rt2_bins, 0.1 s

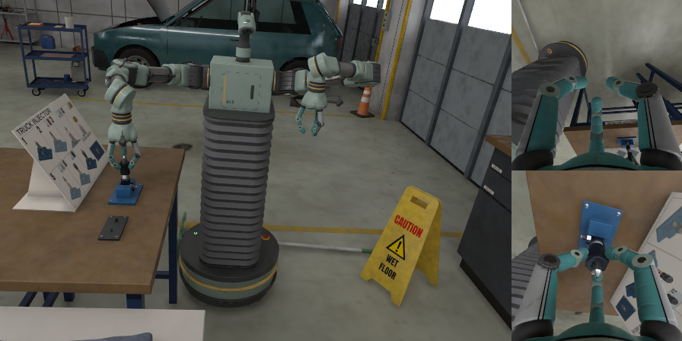R 603 -371 120, -1 0 -100, -25 -97 0, 28, tips 0 -22 147, 19 11 146, -19 12 146. L 417 271 224, 0 0 -100, 90 45 0, 33, tips 0 24 146, 21 -12 147, -22 -13 147. Base. Camera 1850 2 711, -90 5 -42, 2 100 8

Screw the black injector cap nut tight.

0 128 128 128 128 127 86 233 128 128 128 128 128 128 128 128 128 128 128 128 128 128 128 194 128 128 128 128 128 128 128 128 128 128 128 128
